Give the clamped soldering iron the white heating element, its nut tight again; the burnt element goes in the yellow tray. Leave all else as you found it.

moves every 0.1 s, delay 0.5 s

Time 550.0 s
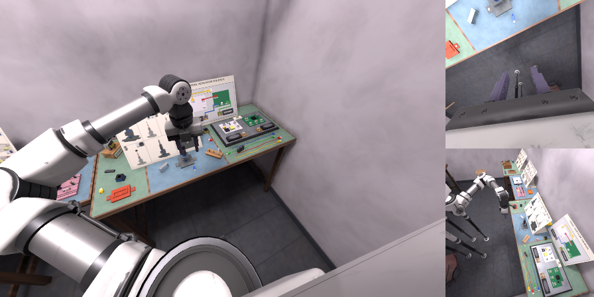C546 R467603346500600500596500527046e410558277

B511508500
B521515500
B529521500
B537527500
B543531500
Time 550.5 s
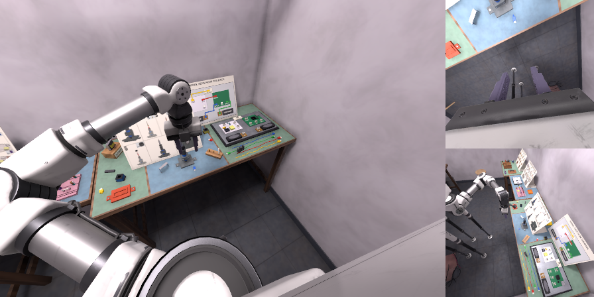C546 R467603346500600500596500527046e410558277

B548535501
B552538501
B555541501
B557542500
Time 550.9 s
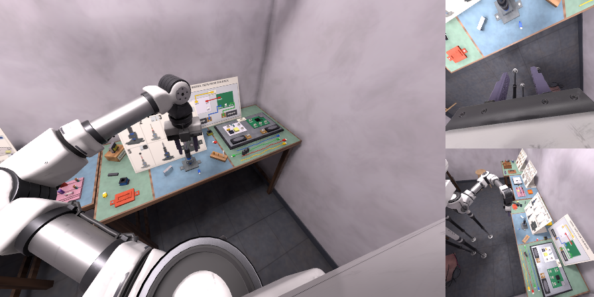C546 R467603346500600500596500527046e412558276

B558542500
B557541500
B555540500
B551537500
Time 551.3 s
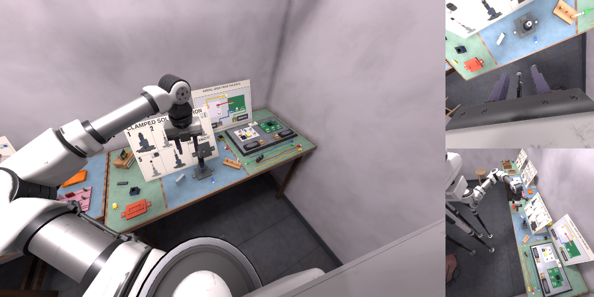C546 R467603346500600500596500527046e413558275

B546534501
B540529501
B534525500
B526519500
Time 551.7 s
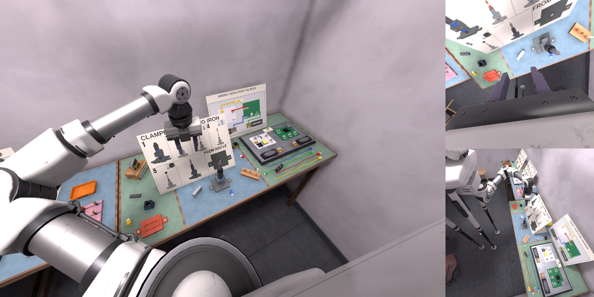C546 R467603346500600500596500527046e413558275

B518513500
B509506500
hold
hold
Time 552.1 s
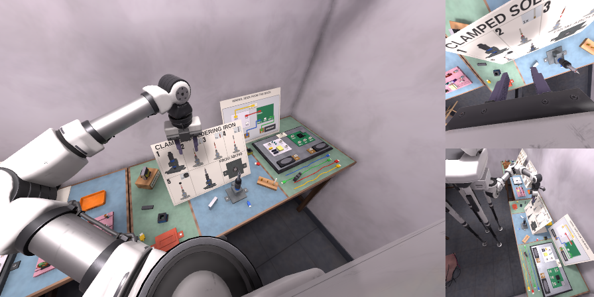C546 R467603346500600500596500527046e412558276

hold
hold
hold
R500495500
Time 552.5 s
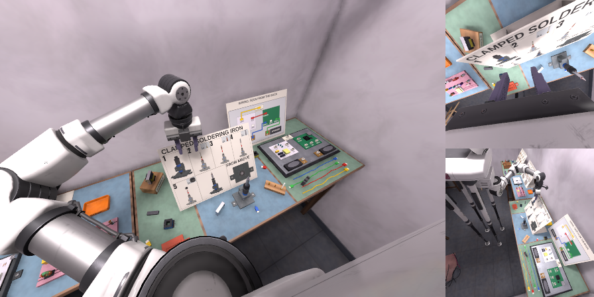C546 R467603346500600500596500527046e411558277

R500489500
R500481502
R500474506
R500471514
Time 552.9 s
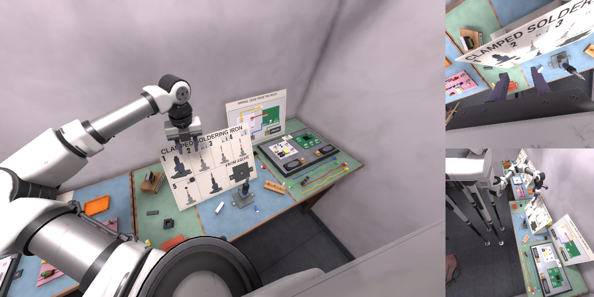C546 R467603346500600500596500527046e410558277

R499474523
R498482534
R497489544
R497496548
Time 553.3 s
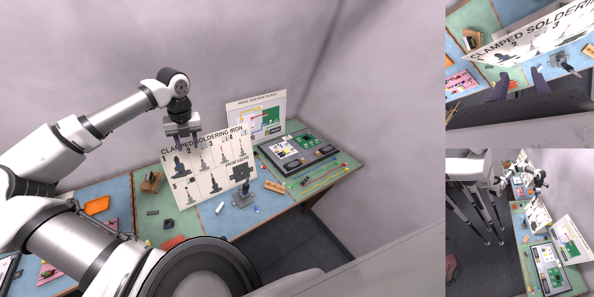C546 R467597346500600500596500527046e411556278

R497501547
R497505540
R498506532
R498505521
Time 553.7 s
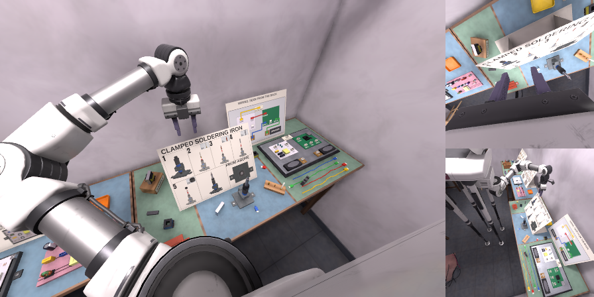C546 R466588358500600500596500527046e415551284

R499502513501500500500
R499501506
hold
hold
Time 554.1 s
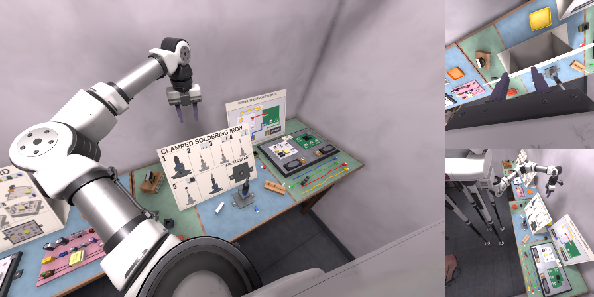C546 R465588375500600499596500527046e423551298

hold
R504502496
R510504492500501500500
R519509484500503500500
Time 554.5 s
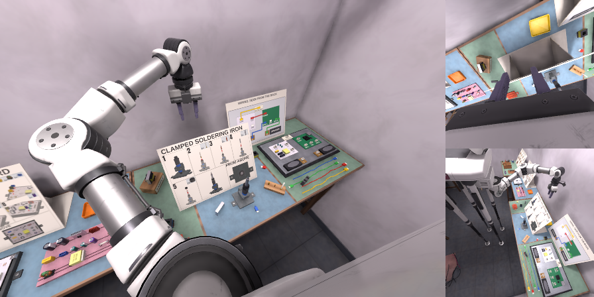C546 R465589380500600500596500527046e426552302

R528512477500504500500
R536516471500506500500
R541517467500508500500
R543519465500509500500
R543519465499510500500
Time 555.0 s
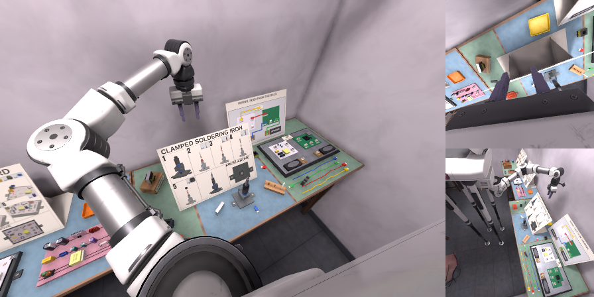C546 R467590379500600500597500526046e426552301

R543519465499511499500
R543519465499511499500
R544519464500510500500
R543519465500509500500
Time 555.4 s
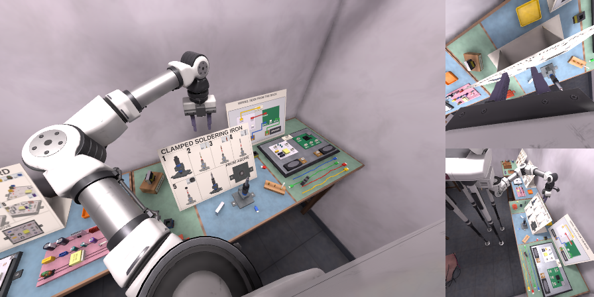C546 R480596367500600500598500518046e424554299

R541517467500508499500e514500515
R536516471499507499500
R528512477499505500500
R521509483500503500500
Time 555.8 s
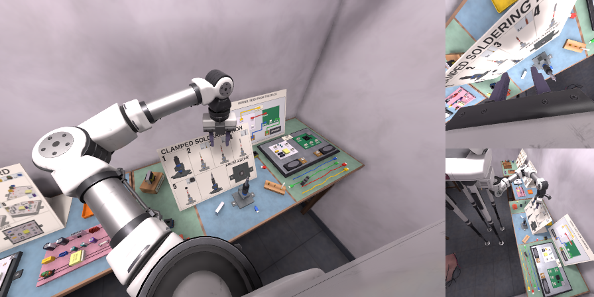C546 R500605351500600500600500501046e426557303

R513505490
R507503494
R503501498
R501501499
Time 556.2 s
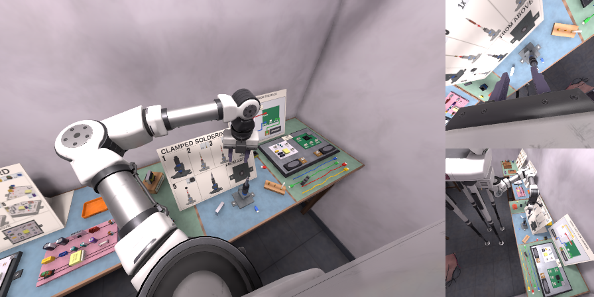C546 R515611339500600500600500491046e430557308

hold
hold
R500504500500504500494
R500510499500510500500
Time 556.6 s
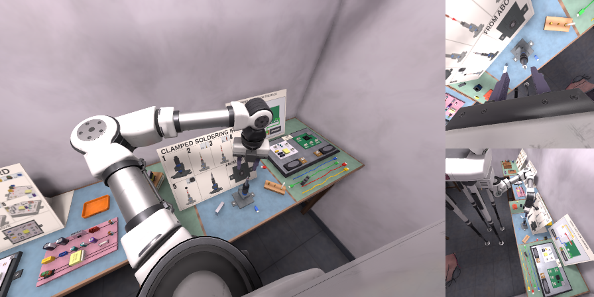C546 R521613334500600500599500489046e434557311

R501519498500523500500
R502526498499534500500
R502529498500542500500
R502529498500546500500
R502530497500546500500
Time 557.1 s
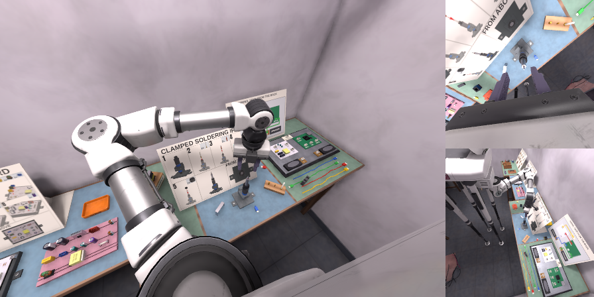C546 R521614333500600500599500487046e434557312

R502530497500542500500
R502525498500529500500
R501519498500516500500
R501513499500507500500
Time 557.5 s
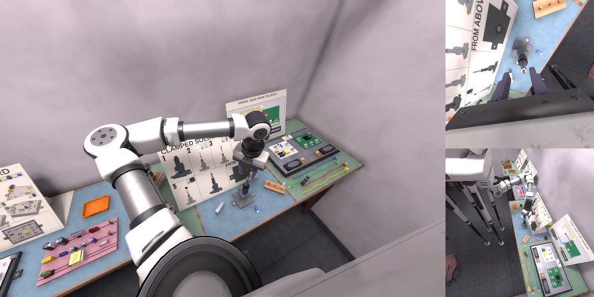C546 R522624333500600500584500446040e434565314

R500510499
R500506500
R500504499
hold
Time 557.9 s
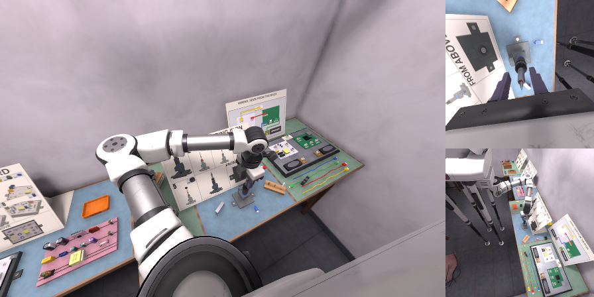C546 R523635331500600500542500409040e434573315

hold
hold
R501501501
R501502501500499500460
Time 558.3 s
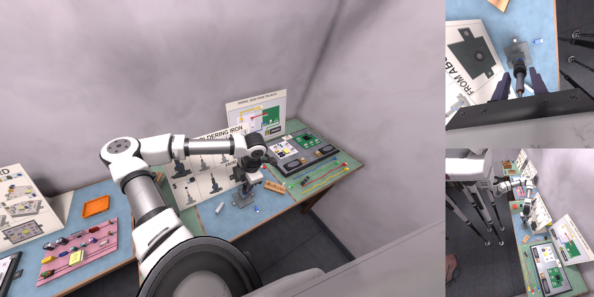C546 R523640331500600500536500407040e434576315

R501502500500494500500
R500501500500485500500
R500500500500467500500
R500499500500449500500
R500499500501440500500
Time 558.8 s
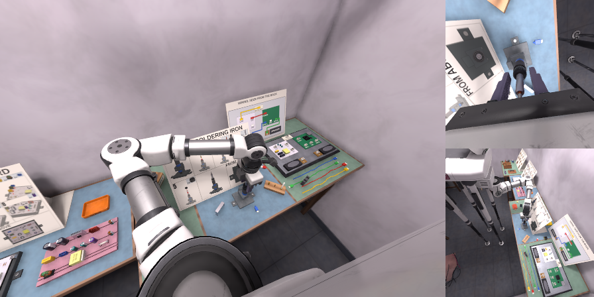C546 R523641331500600500537500407040e434576316

R500499500501438500500e500502500
R500499500500438500500
R500499501500438500500
R500499501500438500500
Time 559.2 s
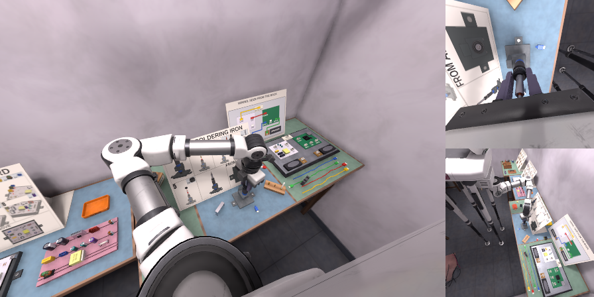C546 R523641331500600500565499424026e434576316

R500499500500438500500e500501500
R500499500500438500500
R499499500501438500500
R499499500501438500500e501503500
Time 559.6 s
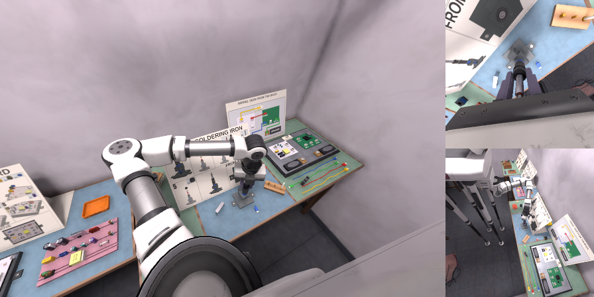C546 R523641331501600500600499501026e434577316

R499499500501438500500
R499499500501438500500
R499499500501439500500
R499499500501439500500
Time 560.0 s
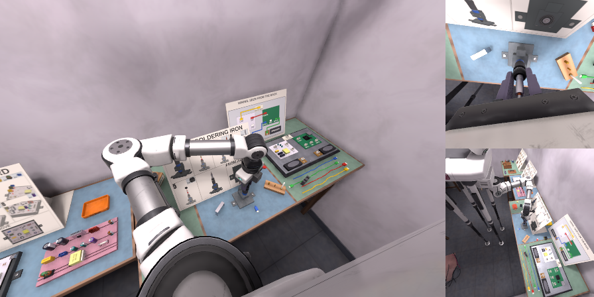C546 R524641331500600500563500578026e434577316

R499499500501438500500
R499499500501438500500e501504500
R499499500501438501500
R499499500501438501500
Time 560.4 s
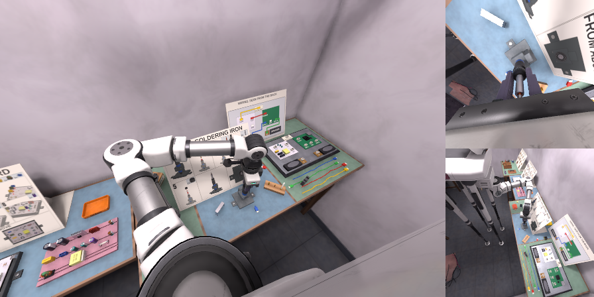C546 R524641331500600500480500598026e434578316

R499499500501438501500
R499499500501438501500
R500499500500438501500
R500499500500438500500e501502501
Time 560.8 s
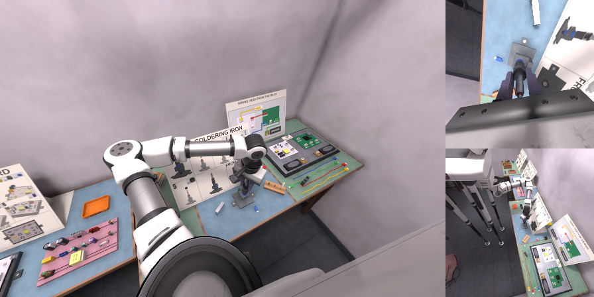C546 R524641331501600500412501548026e434578316

R500499500500440500500
R500499500500450500500
R500499500500464500500
R500500500500480500500
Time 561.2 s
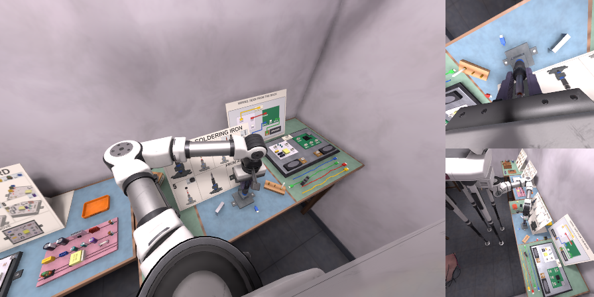C546 R523641331501600500407501462026e434579315

hold
hold
hold
R500500500500506501512e501503501
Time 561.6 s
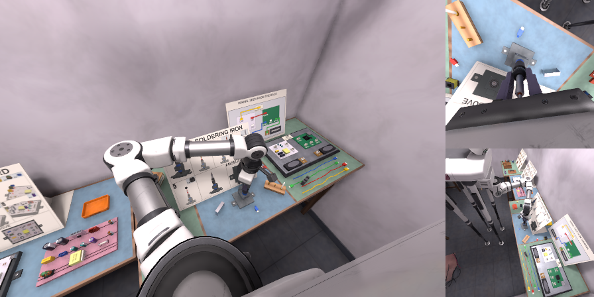C546 R523640331501600500464500407026e434579315

R500500500500515501500
R500500500500534500500
R500500500500551500500
R500500501500560500500
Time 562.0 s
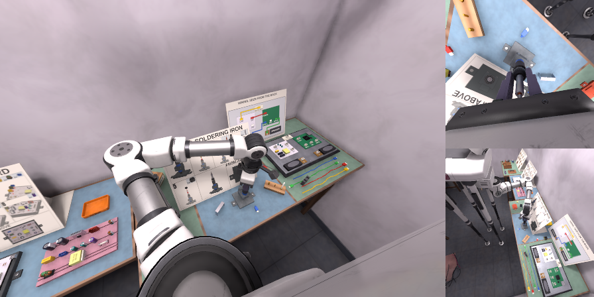C546 R523640331501600500470500405026e434579316

R501500501499561500500
R500500500499561500500e501500501
R500500500500562500500
R500499500500562500500
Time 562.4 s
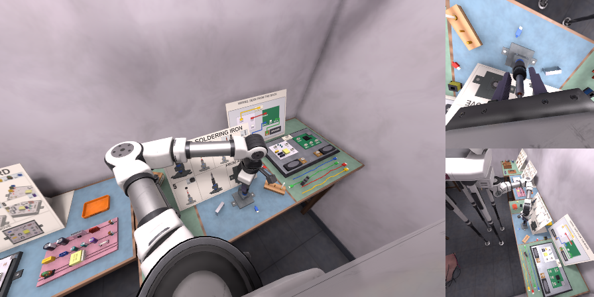C546 R523641331500600500441500420038e434580316

R500499500500562500500
R500500500500562500500e501500500
R500501500500562500500
R500500500499562500500
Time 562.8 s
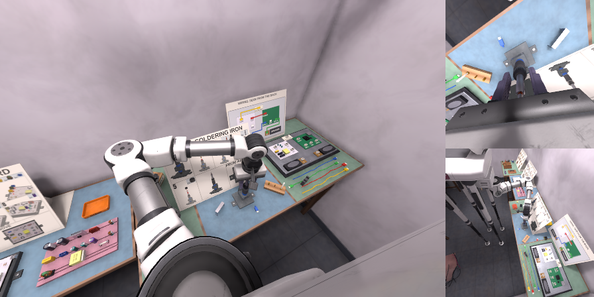C546 R524641331500600500400500493038e435579316

R500499499499561501500
R500500499500561500500
R500500500500562500500e500503500
R500500500500562500500
